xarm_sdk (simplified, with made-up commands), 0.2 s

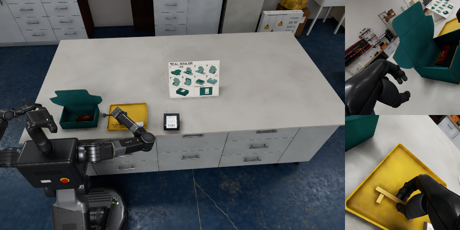R 475 -291 21, -9 0 -100, 100 1 -9, 7, tips 15 35 124, 24 57 125, 6 58 125, -9 41 57, -21 41 52. L 505 274 153, 32 -28 -90, -69 59 -43, 24, tips 15 -27 124, 24 -66 125, 6 -66 125, -10 -40 66, -21 -39 60. Base. Camera -705 -598 1466, 65 -5 -76, -8 -100 0
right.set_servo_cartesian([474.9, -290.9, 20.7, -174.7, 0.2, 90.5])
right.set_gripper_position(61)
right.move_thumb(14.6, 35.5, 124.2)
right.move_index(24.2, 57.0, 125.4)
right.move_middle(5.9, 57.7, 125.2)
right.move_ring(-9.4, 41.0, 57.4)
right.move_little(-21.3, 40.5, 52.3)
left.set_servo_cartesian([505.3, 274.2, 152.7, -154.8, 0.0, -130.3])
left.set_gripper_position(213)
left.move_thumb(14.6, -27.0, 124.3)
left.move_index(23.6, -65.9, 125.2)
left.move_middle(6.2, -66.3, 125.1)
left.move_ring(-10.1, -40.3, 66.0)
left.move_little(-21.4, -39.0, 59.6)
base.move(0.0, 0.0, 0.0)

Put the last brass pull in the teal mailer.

right.set_servo_cartesian([476.7, -290.8, 48.6, -174.9, 0.2, 90.5])
right.set_gripper_position(0)
right.move_thumb(17.0, 55.7, 116.6)
right.move_index(22.3, 47.8, 122.5)
right.move_middle(5.3, 49.1, 121.4)
right.move_ring(-10.4, 42.0, 56.4)
right.move_little(-21.0, 40.7, 52.0)
left.set_servo_cartesian([505.5, 274.3, 152.7, -154.8, 0.0, -130.3])
left.set_gripper_position(215)
left.move_thumb(14.6, -26.8, 124.3)
left.move_index(24.1, -66.4, 125.9)
left.move_middle(6.1, -66.0, 125.3)
left.move_ring(-10.1, -40.4, 66.1)
left.move_little(-21.1, -39.0, 59.7)
base.move(0.0, 0.2, 0.0)
